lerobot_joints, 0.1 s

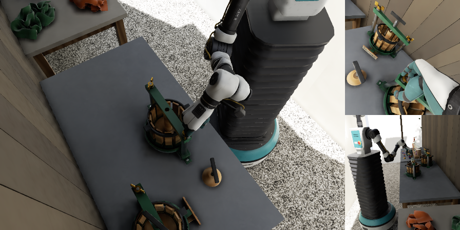R joints 10 18 109 -13 -97 47, 436 -393 238, -3 -3 -100, 62 -79 0, 32, tips 15 13 125, 15 76 125, 6 44 74, -10 40 66, -21 39 59. Torso joints 459. Base. Camera 847 -474 1104, -48 0 -87, 2 100 -1
{"j1.pos": 10.3, "j2.pos": 17.6, "j3.pos": 109.1, "j4.pos": -12.6, "j5.pos": -97.1, "j6.pos": 47.4, "grip.pos": 33, "thumb_x.pos": 15.1, "thumb_y.pos": 13.1, "thumb_z.pos": 124.6, "index_x.pos": 14.8, "index_y.pos": 76.1, "index_z.pos": 125.3, "middle_x.pos": 6.0, "middle_y.pos": 43.6, "middle_z.pos": 74.2, "ring_x.pos": -9.5, "ring_y.pos": 39.7, "ring_z.pos": 66.1, "little_x.pos": -21.5, "little_y.pos": 39.3, "little_z.pos": 59.3, "t1.pos": 458.8, "forward.pos": 0.0, "left.pos": 0.0, "turn_left.pos": 0.0}

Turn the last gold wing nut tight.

{"j1.pos": 6.9, "j2.pos": 25.1, "j3.pos": 110.5, "j4.pos": -5.5, "j5.pos": -96.0, "j6.pos": 51.3, "grip.pos": 34, "thumb_x.pos": 15.4, "thumb_y.pos": 13.6, "thumb_z.pos": 124.5, "index_x.pos": 16.0, "index_y.pos": 78.5, "index_z.pos": 125.8, "middle_x.pos": 6.1, "middle_y.pos": 44.0, "middle_z.pos": 73.5, "ring_x.pos": -9.5, "ring_y.pos": 39.7, "ring_z.pos": 66.2, "little_x.pos": -21.3, "little_y.pos": 38.7, "little_z.pos": 59.1, "t1.pos": 458.7, "forward.pos": 0.1, "left.pos": -0.1, "turn_left.pos": 0.0}
